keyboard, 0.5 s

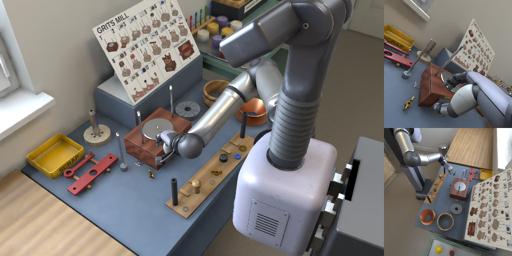R -100 910 858, -26 95 19, -35 -28 89, 40, tips 12 13 104, 20 66 105, 5 66 105, -9 34 55. Base. Camera 1795, 0 69 73, 100 1 0

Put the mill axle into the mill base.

> a79 f56 w1 k4 e25 j8
